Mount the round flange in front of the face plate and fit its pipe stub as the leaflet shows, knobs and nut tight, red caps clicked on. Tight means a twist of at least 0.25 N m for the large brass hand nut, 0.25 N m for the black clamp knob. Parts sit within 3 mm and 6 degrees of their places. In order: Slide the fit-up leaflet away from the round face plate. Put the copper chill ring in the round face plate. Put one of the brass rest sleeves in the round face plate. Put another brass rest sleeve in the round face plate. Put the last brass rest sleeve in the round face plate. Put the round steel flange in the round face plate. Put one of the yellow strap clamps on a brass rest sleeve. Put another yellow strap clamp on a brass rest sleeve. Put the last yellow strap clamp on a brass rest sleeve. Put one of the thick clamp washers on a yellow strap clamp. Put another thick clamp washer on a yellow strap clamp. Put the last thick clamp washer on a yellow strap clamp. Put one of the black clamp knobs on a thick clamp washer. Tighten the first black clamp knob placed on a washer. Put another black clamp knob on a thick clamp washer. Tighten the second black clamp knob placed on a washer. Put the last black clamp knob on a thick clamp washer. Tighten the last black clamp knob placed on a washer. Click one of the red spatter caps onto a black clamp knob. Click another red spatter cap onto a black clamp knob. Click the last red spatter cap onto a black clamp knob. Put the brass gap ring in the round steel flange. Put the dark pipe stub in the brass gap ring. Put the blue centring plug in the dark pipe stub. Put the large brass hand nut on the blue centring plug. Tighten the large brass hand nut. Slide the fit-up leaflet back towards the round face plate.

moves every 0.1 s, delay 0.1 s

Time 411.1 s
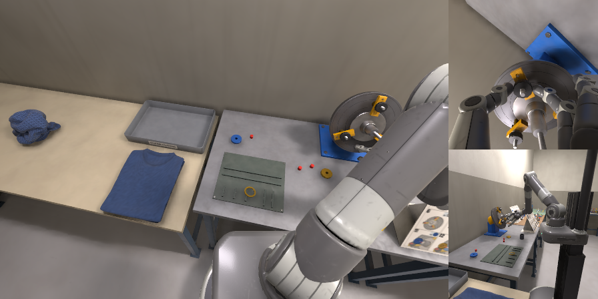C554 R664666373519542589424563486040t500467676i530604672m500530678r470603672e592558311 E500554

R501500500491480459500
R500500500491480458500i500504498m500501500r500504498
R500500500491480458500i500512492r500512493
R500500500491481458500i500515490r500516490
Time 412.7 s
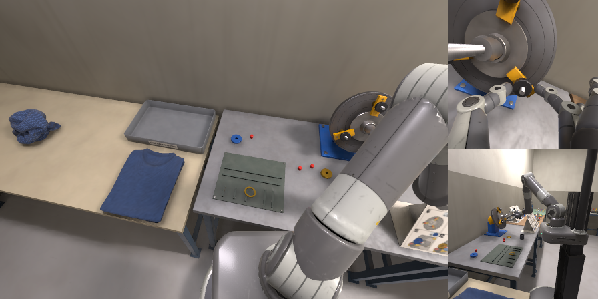C554 R665666373519542589591459500043t500465676i530624657m500532678r470618663e590560316 E500554

R500500500491480459500e497503506
R500500500491481461500r500507493
R499500501493485468500r500503497
R499500500497492482500r500502498
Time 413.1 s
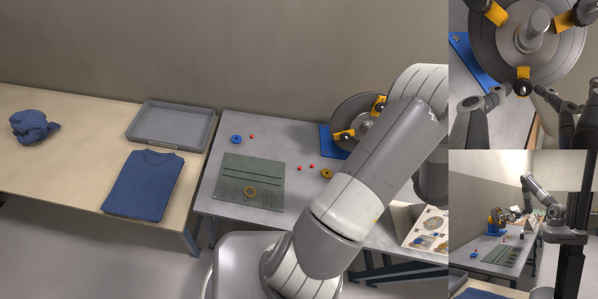C554 R665666373519543588545416531043t500465676i530624657m500532678r470623658e588561318 E500554

Rr500503498
Rr500504496
Rr500502498
Rt500504500m500495500
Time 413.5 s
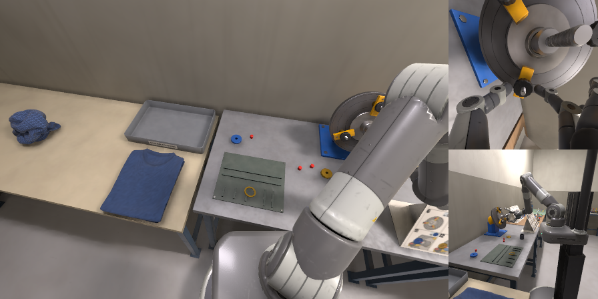C554 R665666374519542589529411536043t500465676i530624657m500532678r470624657e588561318 E500554

hold
R500500500500502504500t500504500
R500500500503507514500t500503499i500499501m500493498r500499501
R500500500506512525500t500511497i500495505m500481494r500494505
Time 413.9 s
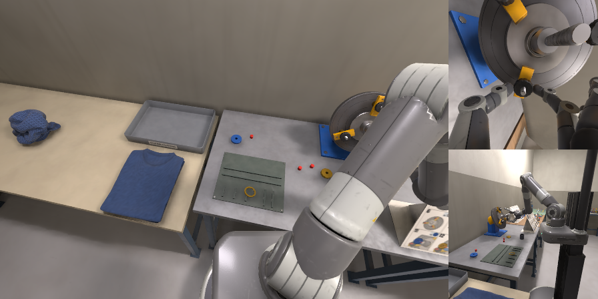C554 R665666374519543588535413534037t500469676i530624657m500529678r470625657e588561318 E500554

R501500500507516534500t500518494i500493506m500471489r500493506
R500500500508518540500t500516495i500492506m500475490r500493506
R500500499509520541500i500492506m500477491r500492506
R500500499509520541500t500513497i500492506m500481494r500492506
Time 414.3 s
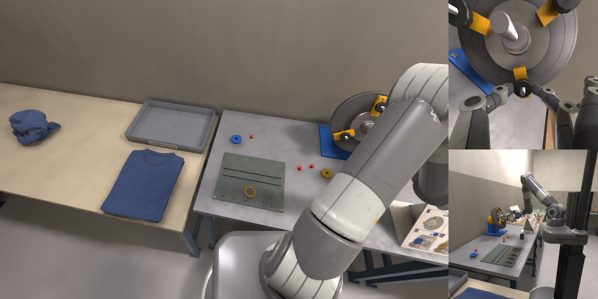C554 R665666374519543589576436515033t500470675i530617663m500526677r470619662e589560317 E500554

R500500499509520541500t500512497i500492505m500483495r500492506
R501500499509520541500i500492505m500484495r500492505
R501500500509520542500t500511497i500492505m500485495r500492505
R501500500509520542500t500510498i500492505m500487496
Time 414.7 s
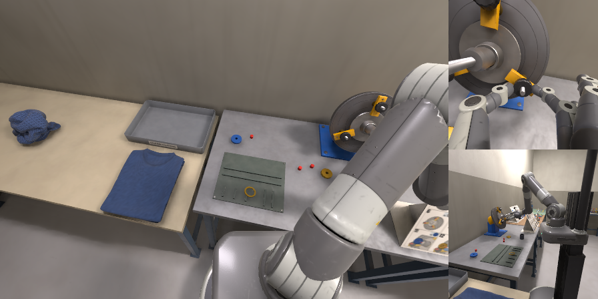C554 R665666374519543588597503478033t500469675i530607670m500526678r470607670e590560315 E500554

R501500500509520541500t500509498i500492504m500488497r500494503
R499504499509520542500t500509498i500495502m500489497
R497507498508520543500t500508498i500497501m500491498r500496502
R496506499508519543500t500506498i500496501m500494498r500495502
